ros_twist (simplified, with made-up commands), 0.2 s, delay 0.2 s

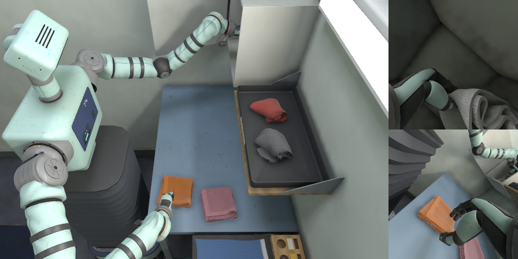R 340 -176 102, 4 20 -98, 18 96 21, 40, tips 13 13 104, 17 65 105, 4 66 105. L 705 384 449, 57 2 -82, -82 -3 -57, 1, tips -1 -29 103, 18 -38 104, 3 -46 109. Base. Camera 468 -588 1072, -2 63 -77, 100 1 -2

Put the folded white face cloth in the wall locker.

right_twist: {linear: {x: 0.000, y: 0.000, z: 0.000}, angular: {x: 0.00, y: 0.00, z: 0.00}}
right_gripper: {position: 0.040}
right_thumb: {thumb_x: 0.000, thumb_y: 0.000, thumb_z: 0.000}
right_index: {index_x: 0.000, index_y: 0.000, index_z: 0.000}
right_middle: {middle_x: 0.000, middle_y: 0.000, middle_z: 0.000}
left_twist: {linear: {x: 0.054, y: -0.001, z: -0.045}, angular: {x: 0.00, y: 0.01, z: -0.01}}
left_gripper: {position: 0.000}
left_thumb: {thumb_x: 0.000, thumb_y: 0.000, thumb_z: 0.000}
left_index: {index_x: 0.000, index_y: 0.000, index_z: 0.000}
left_middle: {middle_x: 0.000, middle_y: 0.000, middle_z: 0.000}
cmd_vel: {linear: {x: 0.000, y: 0.000}, angular: {z: 0.00}}
